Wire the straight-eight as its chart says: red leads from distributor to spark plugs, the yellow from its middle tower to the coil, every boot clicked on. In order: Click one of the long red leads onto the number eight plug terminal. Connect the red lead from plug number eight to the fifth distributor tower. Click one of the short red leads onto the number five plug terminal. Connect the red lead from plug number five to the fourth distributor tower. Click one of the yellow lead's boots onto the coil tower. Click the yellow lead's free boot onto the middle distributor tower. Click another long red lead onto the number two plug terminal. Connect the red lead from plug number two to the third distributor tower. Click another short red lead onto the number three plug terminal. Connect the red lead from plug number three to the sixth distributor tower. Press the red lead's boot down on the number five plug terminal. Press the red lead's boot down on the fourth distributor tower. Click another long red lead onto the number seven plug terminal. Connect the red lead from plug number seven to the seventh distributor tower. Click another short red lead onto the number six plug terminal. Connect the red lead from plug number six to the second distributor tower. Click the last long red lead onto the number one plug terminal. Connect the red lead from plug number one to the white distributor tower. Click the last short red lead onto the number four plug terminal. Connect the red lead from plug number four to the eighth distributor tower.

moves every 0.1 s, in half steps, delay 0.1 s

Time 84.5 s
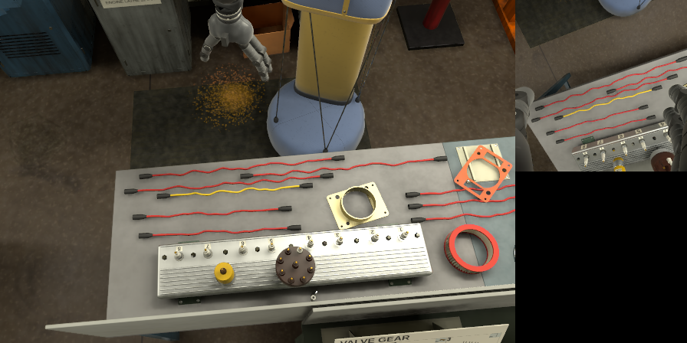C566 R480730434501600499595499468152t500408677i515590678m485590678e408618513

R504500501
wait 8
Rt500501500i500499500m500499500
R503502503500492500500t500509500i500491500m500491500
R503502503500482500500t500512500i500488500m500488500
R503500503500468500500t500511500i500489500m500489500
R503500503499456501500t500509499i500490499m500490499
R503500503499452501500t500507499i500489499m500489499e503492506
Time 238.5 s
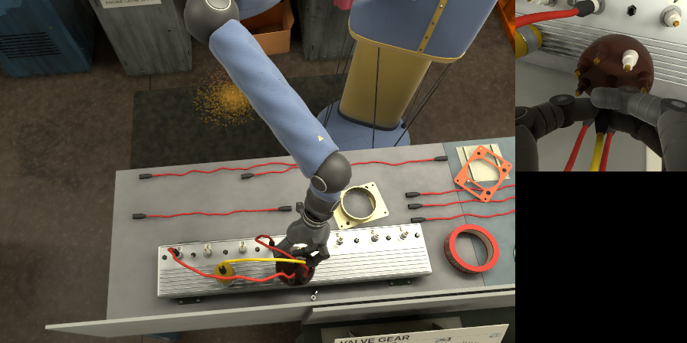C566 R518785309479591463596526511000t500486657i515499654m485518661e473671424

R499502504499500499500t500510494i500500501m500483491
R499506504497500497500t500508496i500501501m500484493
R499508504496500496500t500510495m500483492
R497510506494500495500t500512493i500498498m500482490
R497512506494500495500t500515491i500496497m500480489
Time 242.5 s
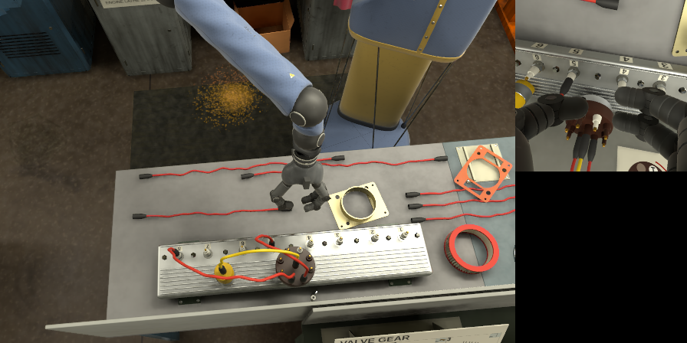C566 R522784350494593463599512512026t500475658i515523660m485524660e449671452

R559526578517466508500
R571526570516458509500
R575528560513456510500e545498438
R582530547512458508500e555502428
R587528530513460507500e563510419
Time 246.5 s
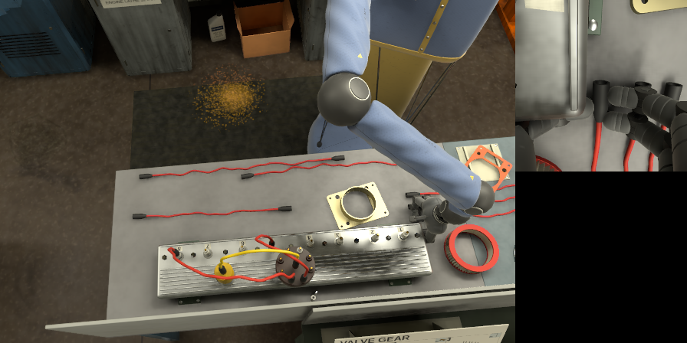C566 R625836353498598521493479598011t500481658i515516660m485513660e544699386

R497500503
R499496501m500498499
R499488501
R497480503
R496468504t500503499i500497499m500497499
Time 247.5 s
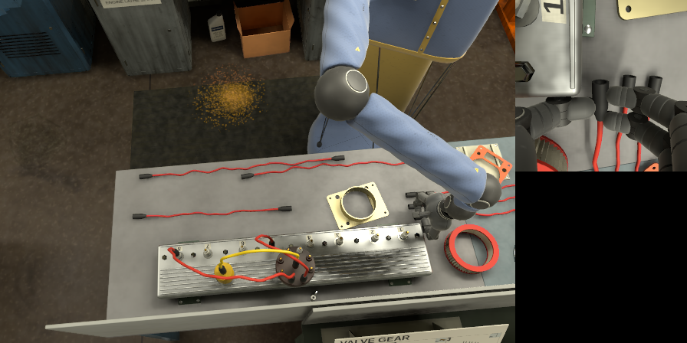C566 R625827353498598520493480598009t500482658i515514660m485513660e542693387

hold
Rt500507497i500494498m500494497
R500500503t500508496i500494497m500493496
R504506498494500500500i500493497
R510514493487500499500t500509496m500492496
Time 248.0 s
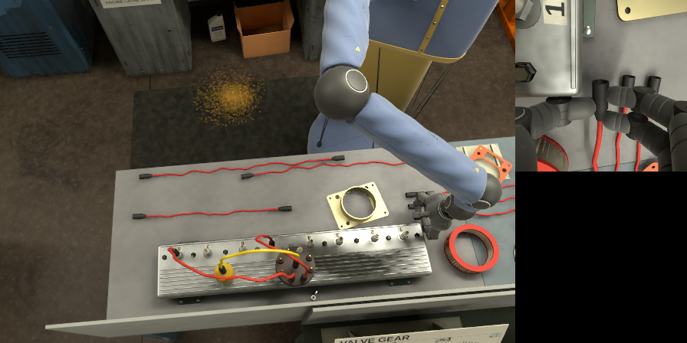C566 R625827353498598521493479598008t500483659i515514660m485513660e542693387

R515522490480500498500t500509495i500492496
R518528487476498496500t500510495m500491495
R517528488479498496500e514518497
R512522490484500496500t500508495i500491496m500492495
R507518496491500497500t500508496i500492497m500493496
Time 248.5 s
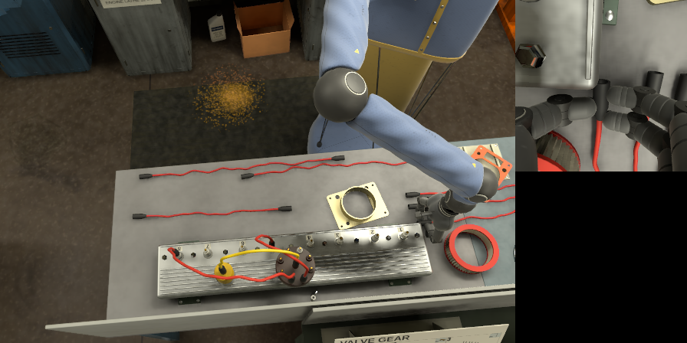C566 R629833348499600504492496600008t500483659i515515660m485513661e542695387

R501518501496500499500t500507496i500493497
R500514503
R499514504
R499516501t500506497i500494498m500494497
R499514501
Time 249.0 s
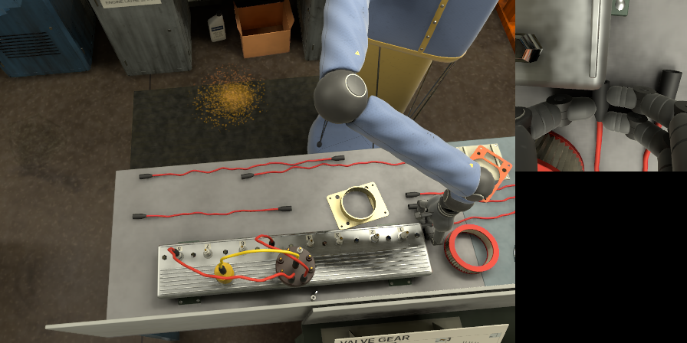C566 R630836347500600500493500600008t500483658i515514659m485512660e542697387

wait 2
Ri500495499m500495498
R497512503t500502500i500498500m500500499
Rt500498501i500503501m500504501
Rt500497501i500504501m500506501
Rt500496502i500504502
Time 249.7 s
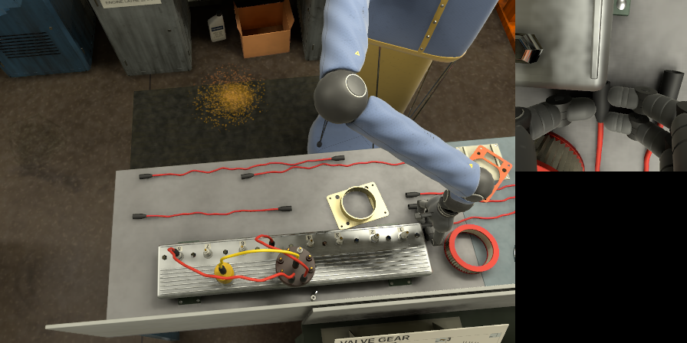C566 R630837347500600500493500600010t500482657i515516659m485515659e542697387

Rm500504501
R497504506t500500501m500497501
Ri500501501
Rm500496501
Rm500501500
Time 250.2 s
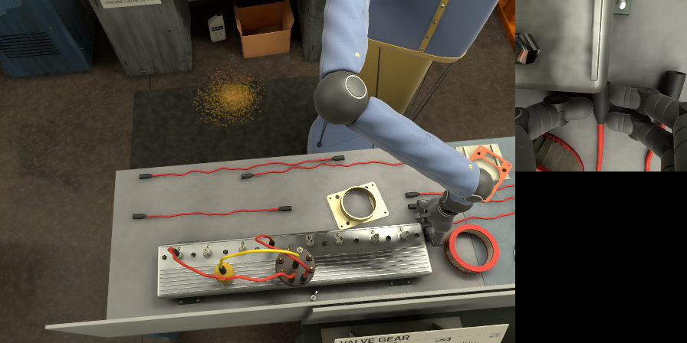C566 R630837347500600500492500600014t500480658i515518660m485515660e542698387

Rt500509496i500493497m500495497
Rt500517490i500486493m500488493
Rt500523486i500481490m500482490
Rm500482490
hold
hold
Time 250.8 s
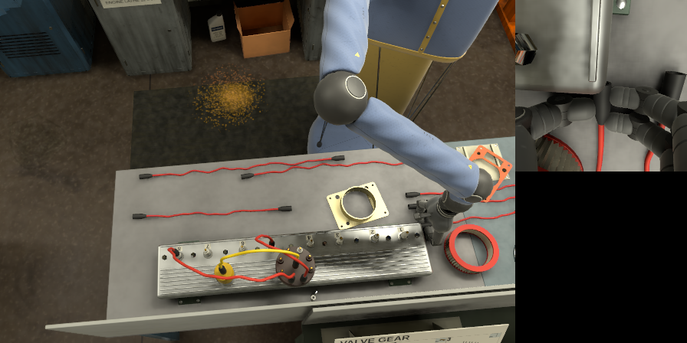C566 R630838347500600500493500600008t500484657i515516658m485514658e542698387

Ri500482491m500482491
R497498503
R497492503
R496486504
R495478509
R495468514
R496460516
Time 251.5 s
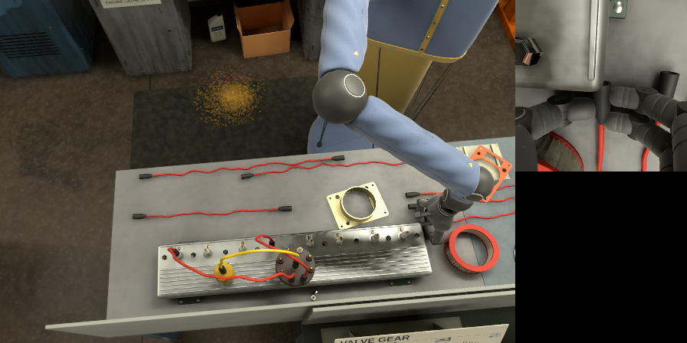C566 R629835348500600500493500600008t500484657i515516659m485514659e541696387

R496466513
R496478510
R497490506t500521486i500481490m500481489
hold
hold
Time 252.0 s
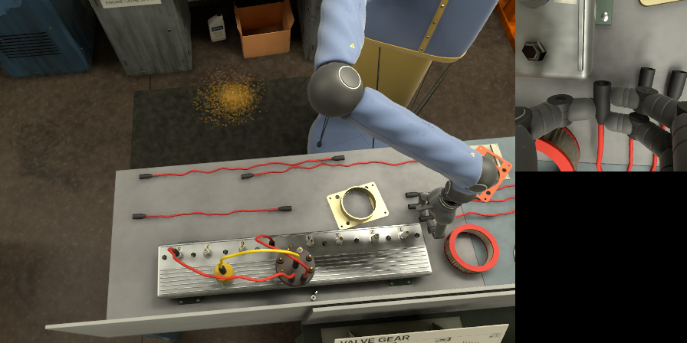C566 R629828350500600500493500600008t500484657i515516659m485514659e538691388

R497484503
R497464503
R496438504497500500500
R496418507e500448506
R495404506497500500500e500438508
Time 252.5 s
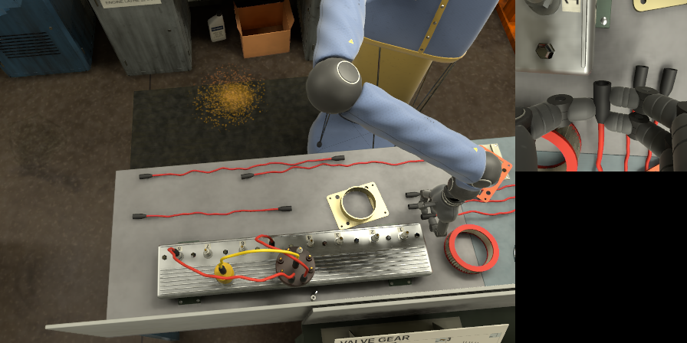C566 R629820350500600499493501600008t500484657i515516659m485514659e537686388

R496396504
R493394504499500501500
R494394503499500501500
R495396506497500500500
R495396506497500500500
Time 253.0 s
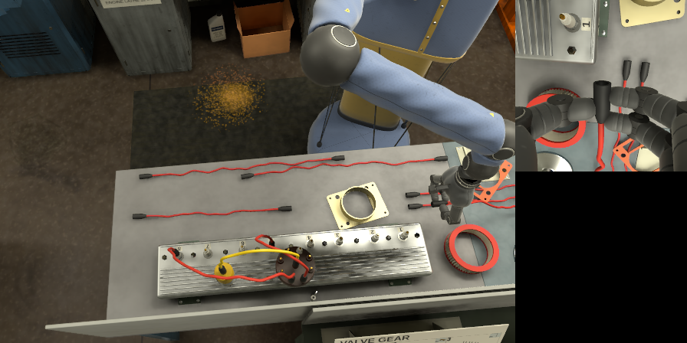C566 R627792351500600496492504600008t500484657i515516659m485514659e533666393

R495396506499500501500e506440517
R496396504499500501500e509436520
R495394506496500502500e506444520
R495394506e505448521
R493396504499500501500e508448521
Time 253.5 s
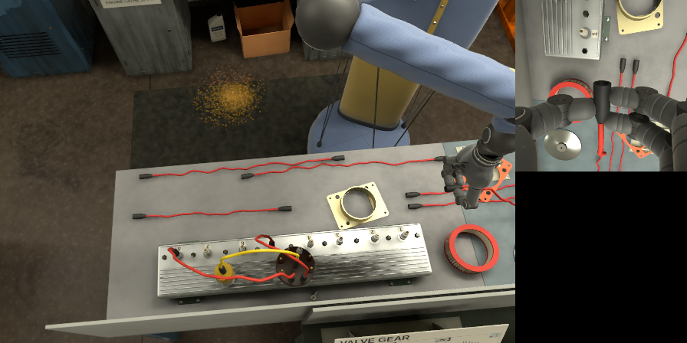C566 R626762352499600492492508599008t500484657i515516659m485514659e529647400

R493396504497500500500e512448522
R496394504497500500500
R495396506
R496396507497500500500
R495396506
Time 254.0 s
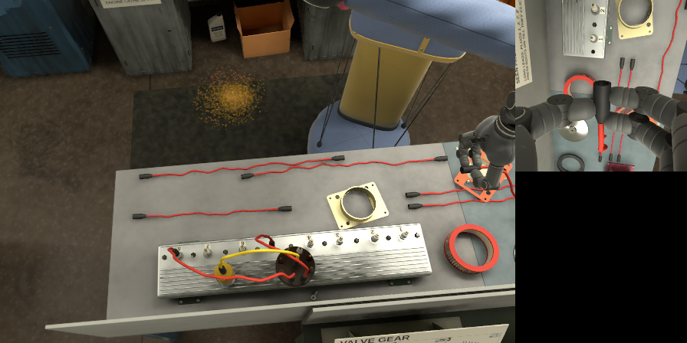C566 R625733352499599490492510599008t500484657i515516659m485514659e528629410

R495394506497500500500
R495396506e525450529
R495400506497500500500e535436539
R496404504496500502500e540428548
R495404506e542430548
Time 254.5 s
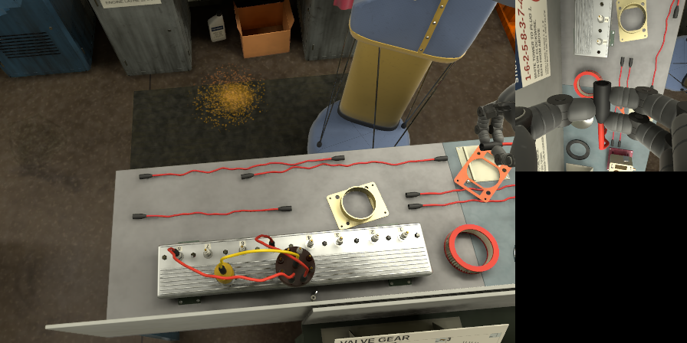C566 R624704353499599487492513599008t500484657i515516659m485514659e530612422

R495404506497500500500e547432552
R492406506497502500500e550430561
R489406509497502500500e557424573
R481414515497504500500e552428579
R468426522496506499500e535444571
